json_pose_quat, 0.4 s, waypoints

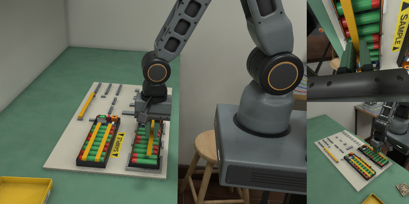R 363 62 70, 0 -1 -100, 100 4 0, 11. Base. Camera 291 849 559, 8 -89 -45, -99 -11 5
{"arm": {"position": [0.363, 0.062, 0.070], "rotation": [0.004, 0.693, 0.721, -0.001], "gripper": 0.011}, "base": [0.000, 0.000, 0.000]}

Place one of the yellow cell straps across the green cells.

{"arm": {"position": [0.359, 0.067, 0.058], "rotation": [0.003, 0.694, 0.720, -0.002], "gripper": 0.000}, "base": [0.000, 0.000, 0.001]}
